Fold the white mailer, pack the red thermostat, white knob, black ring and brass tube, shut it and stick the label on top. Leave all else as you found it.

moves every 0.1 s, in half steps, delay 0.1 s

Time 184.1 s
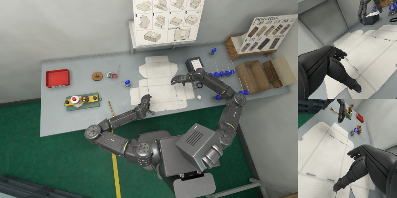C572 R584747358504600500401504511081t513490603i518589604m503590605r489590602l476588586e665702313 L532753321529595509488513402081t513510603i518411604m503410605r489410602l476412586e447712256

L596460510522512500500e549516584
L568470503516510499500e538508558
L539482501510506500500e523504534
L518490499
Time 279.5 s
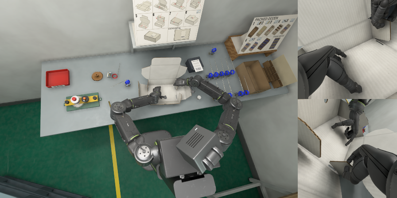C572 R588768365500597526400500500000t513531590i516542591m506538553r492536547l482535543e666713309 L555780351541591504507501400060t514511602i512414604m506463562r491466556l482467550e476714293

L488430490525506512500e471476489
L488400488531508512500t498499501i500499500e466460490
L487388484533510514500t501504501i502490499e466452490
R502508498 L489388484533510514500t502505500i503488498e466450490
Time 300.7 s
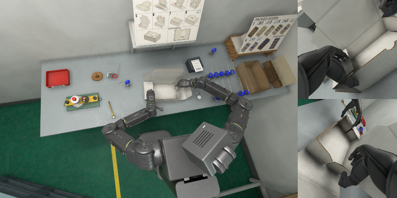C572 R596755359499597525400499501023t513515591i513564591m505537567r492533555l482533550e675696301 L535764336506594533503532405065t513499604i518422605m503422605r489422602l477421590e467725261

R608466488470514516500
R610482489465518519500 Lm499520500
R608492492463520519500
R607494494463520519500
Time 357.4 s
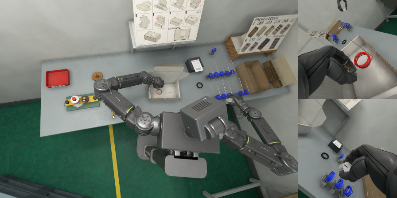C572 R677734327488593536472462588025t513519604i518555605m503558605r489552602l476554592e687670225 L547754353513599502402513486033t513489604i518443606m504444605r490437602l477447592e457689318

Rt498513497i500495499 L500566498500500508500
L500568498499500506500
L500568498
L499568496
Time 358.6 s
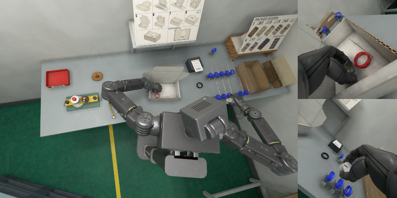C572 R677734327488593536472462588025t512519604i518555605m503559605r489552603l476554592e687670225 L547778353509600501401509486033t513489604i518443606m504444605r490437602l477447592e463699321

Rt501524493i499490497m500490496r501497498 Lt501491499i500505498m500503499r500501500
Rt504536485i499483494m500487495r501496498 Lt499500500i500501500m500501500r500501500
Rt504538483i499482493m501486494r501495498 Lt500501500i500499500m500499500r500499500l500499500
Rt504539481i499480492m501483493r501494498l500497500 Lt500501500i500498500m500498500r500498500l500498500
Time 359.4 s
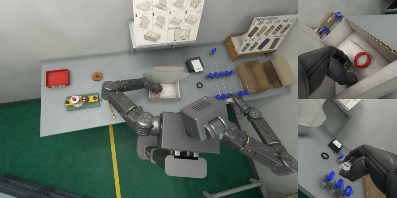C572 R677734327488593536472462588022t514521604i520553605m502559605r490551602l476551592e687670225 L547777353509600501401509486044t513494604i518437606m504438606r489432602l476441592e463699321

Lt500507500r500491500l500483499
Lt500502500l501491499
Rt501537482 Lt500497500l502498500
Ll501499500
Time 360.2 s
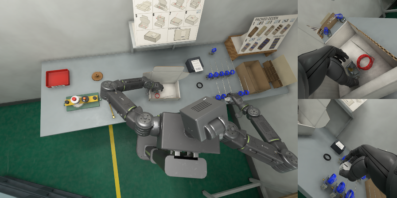C572 R672737332486594531460466585022t514521604i520553605m502558605r490551602l476551592e691670234 L546769353509600501401509486062t513498604i518424606m504424606r489423602l477425592e461695320

R393530569490450490500t500538481m502482492 L464376493502488498500
R383526561490454492500 L432394484505478493500
R377522550492458491500 L400418478506466491500
R374520544493462493500 L379440472508458488500
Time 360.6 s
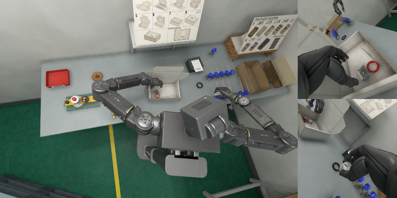C572 R654742343484596521437474573022t514521604i520553605m502558605r490551602l476551592e696672255 L538751352511599505404512476062t513498604i518424606m504424606r489423602l477425592e450685310

R371518539493464493500 L366458471508454488500
R373518538493466493500 L363468473508452486500
R372518533493468493500 L363472473508452488500
R373516526495472495500 L363472473508452488500
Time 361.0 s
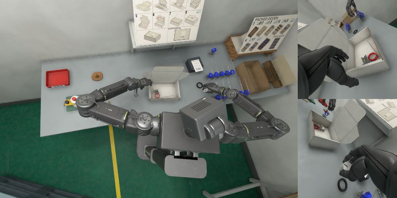C572 R633745349484598513422479559022t514521604i520553605m502558605r490551602l476551592e696680273 L516744349516598513415520452062t513498604i518424606m504424606r489423602l477425592e440677285

R371514516495474495500e470532608 L363472473508452488500
R367512509497478496500e463526607 L362472471508452488500e498464362
R366510503497480496500e455530604 L362472471510452488500e513482363
R367510499497480496500e448530602 L363472473510452488500e519502364
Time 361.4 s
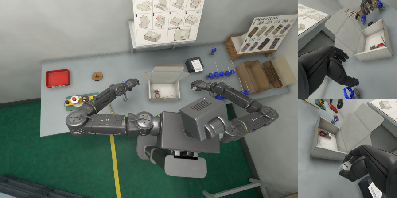C572 R611748352485599508414483549022t514521604i520553605m502558605r490551602l476551592e690685291 L493740345518596522432528432062t513498604i518424606m504424606r489423602l477425592e438671262

R367510497495480497500t500538482m503481492r501493497 L365472473510452488500e527516373
R367510499495480497500 L365474473510452488500e535526385
R367510499495482497500 L390478476506460491500e532526410
R367510499498482498500 L432486484505474493500e520516447
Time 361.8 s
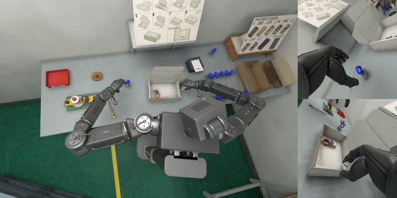C572 R589750352487599503409486539022t511520604i520551605m505559605r490552602l476551592e679691308 L471735342517593532454536419062t513498604i518424606m504424606r489423602l477425592e443674242

R369510498498482498500t502539481i496484494m499482493r500493497 L470494491e510508476
R369510498498480498500
R391508496498484498500
R432504495498490498500t505539481m501481492
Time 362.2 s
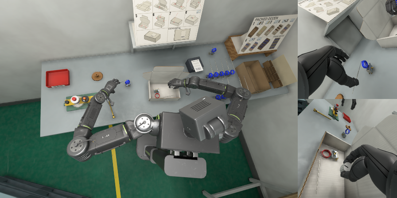C572 R568752353488599500405489529023t509520604i517552605m503559606r489553602l476551592e664695322 L467735341517593534459538417062t513498604i518424606m504424606r489423602l477425592e444675239

R471500495
hold
Rt505536483i501485494m499483492
Rt504529489i501490496m498485494r502494498
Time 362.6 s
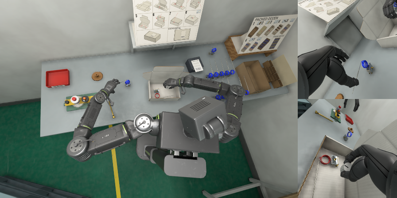C572 R564752352489599499404489528022t510520604i517552605m505558605r488552602l476551592e660696324 L467735341517593534459538417062t513498604i518424606m504424606r489423602l477425592e444675239

hold
Ri499490496
Rt500529489i499489496r501496499
L504498499
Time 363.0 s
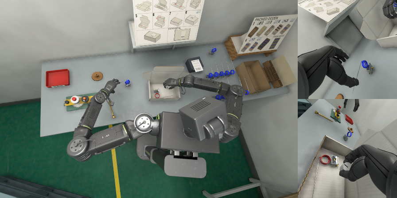C572 R564752353489599499404489528022t514521604i517553605m503558605r489551601l476551592e660696324 L467735341517593534459538417062t513498604i518424606m504424606r489423602l477425592e444675239

hold
hold
hold
L502498498
Rt498528489
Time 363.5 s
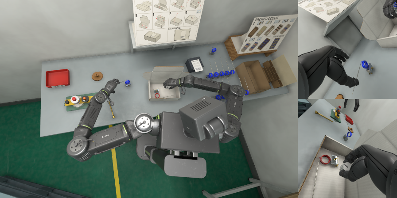C572 R564752352489599499405489528022t514521604i517553605m503558605r489551602l476551592e660696324 L467735341517593534459538417062t513498604i518424606m504424606r489423602l477425592e444675240

R502502498
R504522499500500498500
R504544499499500494500
R504560501499500492500
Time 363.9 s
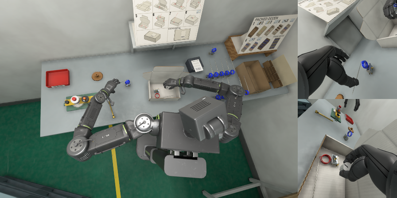C572 R564755353490599499404490528022t513521604i517553605m503558605r489551602l476551592e660697324 L467735341517593534459538417062t513498604i518424606m504424606r489423602l477425592e444675239

R504566501499502492500
R504568499499502494500
R504568499
R504568497t497528489m501484493
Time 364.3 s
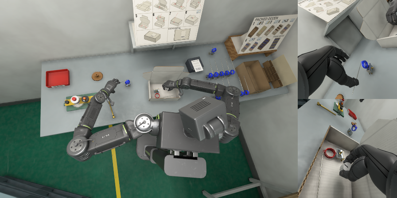C572 R565766353493600498404494529022t513521604i517553605m503558605r489551602l476551592e657702323 L467735341517593534459538417062t513498604i518424606m504424606r489423602l477425592e444675239

R504566497
R504556497
R502540498e488512500
R502524498e490504502
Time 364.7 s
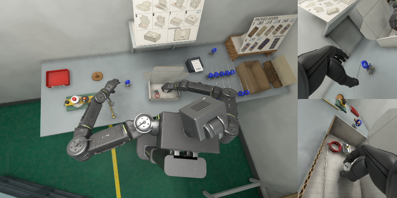C572 R565776353494600498404495529023t512520604i517553605m504558605r489552602l476551592e654707322 L467735341517593534459538417062t513498604i518424606m504424606r489423602l477425592e444675239

Re494500503
hold
hold
hold
hold
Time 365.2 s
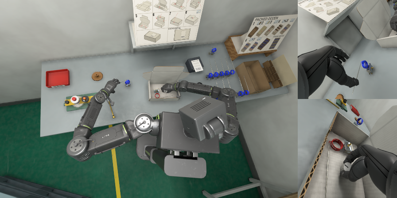C572 R565778353494600498404494528023t512520604i517553605m504558605r489552602l476551592e654707323 L467735341517593534459538417062t513498604i518424606m504424606r489423602l477425592e444675239

hold
Rt499515496i500495499m500492497r501497499
Rt499500500i500499500m500499500r500499500
Rt500499500i500501500m500501500r500501500l500501500
Rt500499500i500502500m500501500r500502500l500502500
Rt500499500i500502500m500502500r500503500l500503500
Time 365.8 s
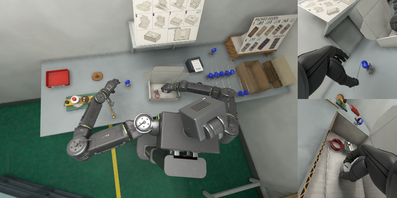C572 R565778353494600498404494529027t512518604i518554605m504560606r489553602l476552592e654707323 L467735341517593534459538417062t513498604i518424606m504424606r489423602l477425592e444675239

Rt500498500i500503500m500503500r500503500l500504500
Rt500493500i500510500m500508500r500510500l500512500
Rt500491500i500513500m499510500r501512500l500513500
Ri500511500m499507500r501512500l500512500
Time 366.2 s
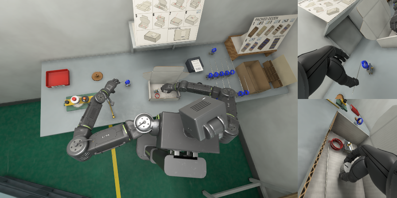C572 R565778353494600498404494529041t512512604i518564605m504567606r489562602l476563592e654707323 L467735341517593534459538417062t513498604i518424606m504424606r489423602l477425592e444675239

Rt501497500m499502499r501508500l501507500
Rr500504500l501505500
hold
R502474498l500502500
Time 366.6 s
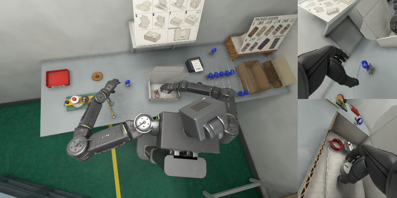C572 R565778353494600498404494529048t513509604i518569605m503569605r490570602l477571592e654707323 L467735341517593534459538417062t513498604i518424606m504424606r489423602l477425592e444675239

R502430498
R508392499500502500500
R516372499500504500500
R541380502500514500500
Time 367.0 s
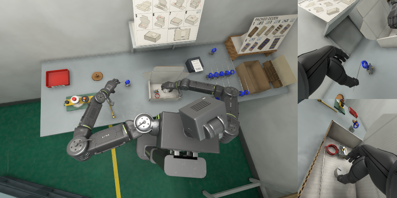C572 R566764353494600498405494530048t513509604i518569605m503569605r489570602l477572592e658700323 L467735341517593534459538417062t513498604i518424606m504424606r489423602l477425592e444675239

R575404508500528498500
R606438512500542498500
R627466514502550498500
R637486515502554500500e588482418
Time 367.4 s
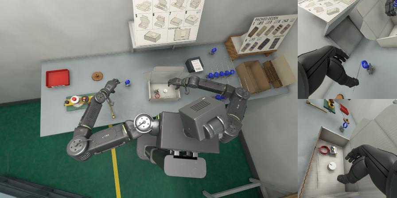C572 R580751355494600500412495548048t513509604i518569605m503569605r489570602l477572592e671694316 L467735341517593534459538417062t513498604i518424606m504424606r489423602l477425592e444675239

R641496516502556500500e580480416
R640498520500558500500
R641500522500558498500
R639500524502558498500
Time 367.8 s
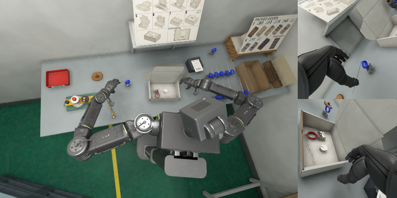C572 R603750358494600502432495574048t513509604i518569605m503569605r489570602l477572592e683691302 L467735341517593534459538417062t513498604i518424606m504424606r489423602l477425592e444675239

R639500526502560498500
R636498529502562498500
R633498534502566498500
R620498540502570498500
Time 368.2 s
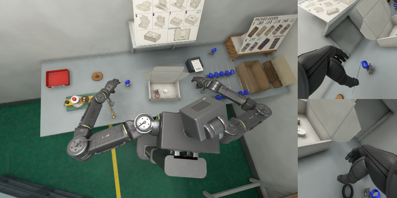C572 R626750363496600504462495592048t513509604i518569605m503569605r489570602l477572592e690689290 L467735341517593534459538417062t513498604i518424606m504424606r489423602l477425592e444675240

R602500544502572498500
R585498549502574498500
R571498552502574498500e488508525
R553498543504562497500
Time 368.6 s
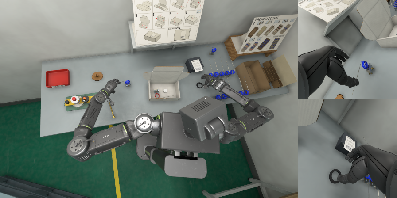C572 R642750371499600505503495600048t513509604i518569605m503569605r489570602l477572592e690689290 L467735341517593534459538417062t513498604i518424606m504424606r489423602l477425592e444675240

R530498529504540497500
hold
hold
hold
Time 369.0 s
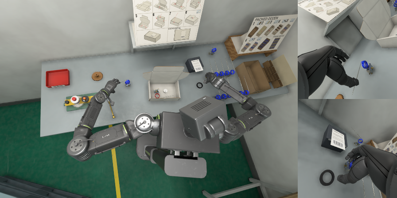C572 R645750375501600507520493598048t513509604i518569605m503569605r489570602l477572592e689690292 L467735341517593534459538417062t513498604i518424606m504424606r489423602l477425592e444675240

hold
R502526498496500501500t500498500i500503500m500503500r500503500l500502500
R502552500490500502500t500492500i500509500m500508500r500508500l500505499
R502574500488500502500t500488500i500512500m500512500r500512500l500508498
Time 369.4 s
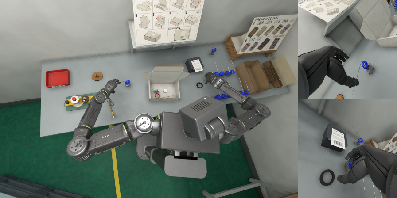C572 R646754375501600504520495598053t513507605i518573605m503573605r489573602l477575592e688691293 L467735341517593534459538417062t513498604i518424606m504424606r489423602l477425592e444675240

R502578500490500502500l500508497
R502582498492500501500m500505500
R502580498494500501500
R502580498
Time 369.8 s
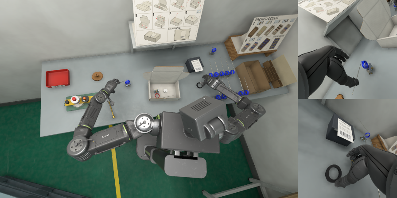C572 R646767375500600499520501598072t513497604i518582605m503582605r489582602l477582589e685697296 L467735341517593534459538417062t513498604i518424606m504424606r489423602l477425592e444675240

R502578498
R502564498
R502546498
Re493506507
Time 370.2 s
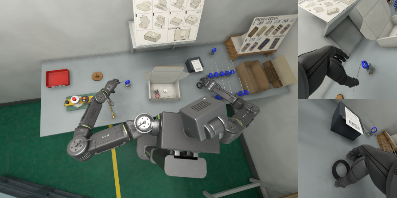C572 R646778375500600498520502598072t513497604i518582605m503582605r489582602l476582589e682702297 L467735341517593534459538417062t513498604i518424606m504424606r489423602l477425592e444675240

R502510498
R500502498
hold
hold
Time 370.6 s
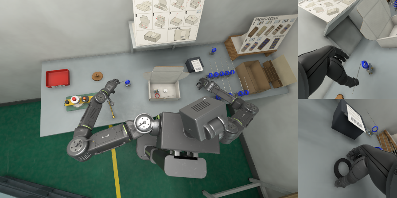C572 R646780375500600499520501598072t513497604i518582605m503582605r489582602l476582589e682702298 L467735341517593534459538417062t513498604i518424606m504424606r489423602l477425592e444675240

Rt500503500i500497500m500497501r500497500l500498501
Rt500505500i500495500m500494501r500495500l500496502
Rt500505500i500495500r500495500
Rt500505500i500495500r500495500l500496502
Rt500505500i500495500r500495500l500495502
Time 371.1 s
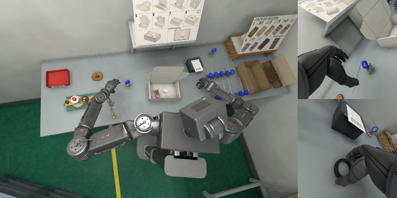C572 R646779375500600499520501598063t513502604i518576605m503579605r489577602l476578591e682702298 L467735341517593534459538417062t513498604i518424606m504424606r489423602l477425592e444675240

Rt500505500i500495500m500495500r500495500
Rt500505500i500495500r500495500l501495501
Rt500505500i500495500m500495500r500495500l501496500
Rt499500500i500501500m500495500r500495500l500497500
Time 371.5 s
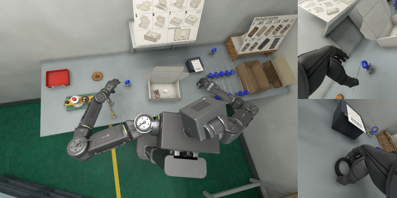C572 R646779375500600499520501598056t513506604i518572605m503577605r489570602l477571592e682702298 L467735341517593534459538417062t513498604i518424606m504424606r489423602l477425592e444675240

Rt500499500i500501500r500495500l500497499
Rm500495500r500495500l500496500
Rm500495500r500495500l500496500
Rm500495500r500495500l500495500
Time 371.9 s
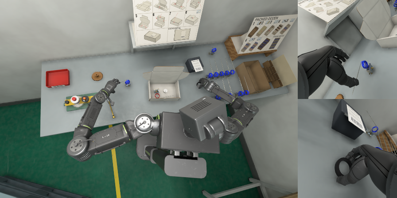C572 R646779375500600499520501598056t513505604i518573605m503573605r489565602l477567592e682702298 L467735341517593534459538417062t513498604i518424606m504424606r489423602l477425592e444675240

Rm500495500r500501500
Rm500495500l500496500
Rr500502500l500495500
Rt500506500i500498500m501500500r500502500l500505500
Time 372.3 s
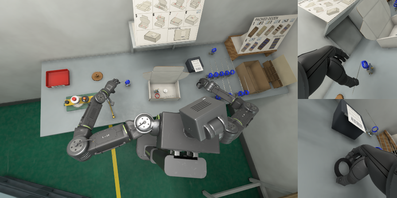C572 R646779375500600499520501598055t513504604i518573605m503570605r489566602l477562592e682702298 L467735341517593534459538417062t513498604i518424606m504424606r489423602l477425592e444675240

Rt500511500i500495500m501499500r500501500
Rt500515500i500493500m501498500
R502492498t500512500m500496500r500499500
R502480498t500512499i500493499m500493499r500498500l500499500
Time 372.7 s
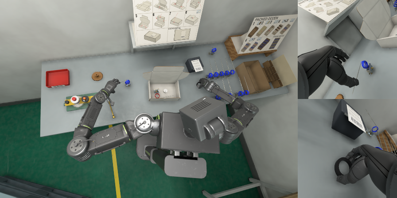C572 R646779375500600499520502598052t513507605i518572605m503572605r489566602l477568592e682702298 L467735341517593534459538417062t513498604i518424606m504424606r489423602l477425592e444675240

R502448498i499493500
R502418498m500493499
R504388499
R512376498500498500500
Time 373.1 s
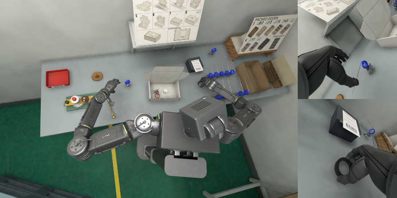C572 R646768375500600499520501598052t513507604i517571605m503571605r489565602l477567592e685697296 L467735341517593534459538417062t513498604i518424606m504424606r489423602l477425592e444675239

R543386500500494500500
R576408504502488500500
R607442504502484502500
R627470504504482501500
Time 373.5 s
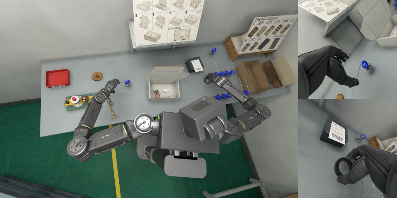C572 R653753375500600499516501599052t513507604i517571605m503571605r489565602l477567592e689690292 L467735341517593534459538417062t513498604i518424606m504424606r489423602l477425592e444675240

R638488498504482501500
R641496493504480499500
R640498486506480499500
R634500475506478499500
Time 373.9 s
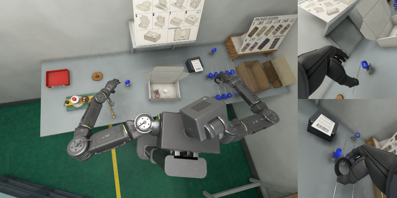C572 R678751375499600501503499600052t513507604i517571605m503571605r489565602l477567592e693684282 L468734341517593534459538417062t513498604i518424606m504424606r489423602l477425592e444675240

R611502442508472499500
R582502415508468499500
R549500426508476499500
R524498455504486499500
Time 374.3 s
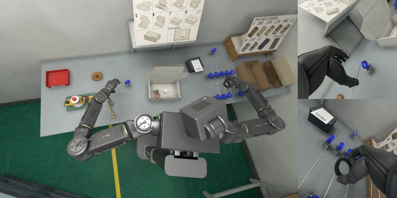C572 R694752364499600505488495599052t513507604i517571605m503571605r489565602l477567592e696680271 L468734341517593534459538417062t513498604i518424606m504424606r489423602l477425592e444675240

R507498482
hold
hold
hold
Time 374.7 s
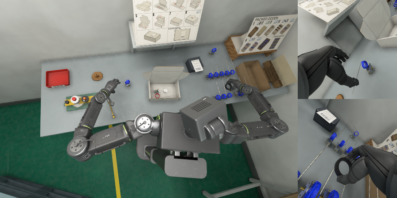C572 R694752362499600505485495599052t513507604i517571605m503571605r489565602l477567592e696679270 L468735341517593534459538417062t513498604i518424606m504424606r489423602l477425592e444675240

B499502501
B497509504
B493519508
B489529513
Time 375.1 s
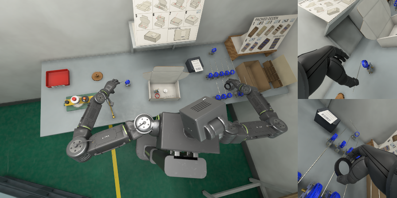C572 R690753363499600505484495599052t513507604i517571605m503571605r489565602l477567592e692679270 L464734339516593534460537416062t513498604i518424606m504424606r489423602l477425592e440675237

B486537517
B483545521
B480551523
B478556525
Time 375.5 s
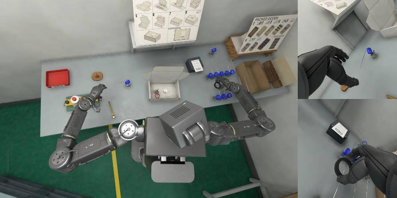C572 R662752364499600505478495597052t513507604i517571605m503571605r489565602l477567592e671679271 L438735326514593535466538414062t513498604i518424606m504424606r489423602l477425592e422675223

B477559527
B476561529
B475562529
B476561528
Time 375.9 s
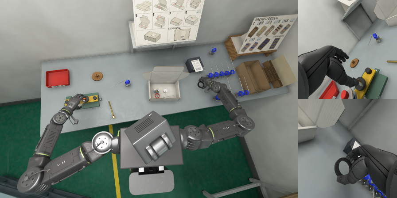C572 R625752363498600505470495595052t513507604i517571605m503571605r489565602l477567592e641679271 L404735306511593536473538411062t513498604i518424606m504424606r489423602l477425592e397675201

B477558526
B479553524
B482547522
B485540519
